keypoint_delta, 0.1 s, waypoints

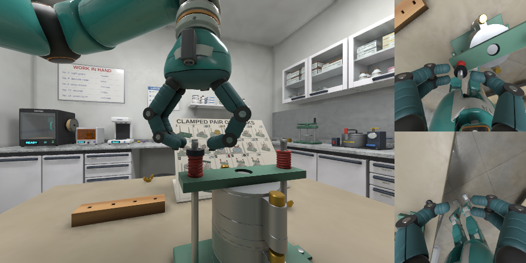R 390 85 113, 0 100 1, 56 1 -83, 35, tips 0 -26 129, 12 26 130, -12 25 130. L -3 25 179, -3 100 0, 97 3 -26, 32, tips 0 25 129, 12 -24 130, -12 -24 130. Base. Head 21 0. Camera 212, 0 0 100, 100 0 0

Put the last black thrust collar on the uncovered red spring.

R500500499498499505502499497t500500500i500499500m500499500 L497488504504501499496500502t500500500i500499500m500499500 B500500500 E497501
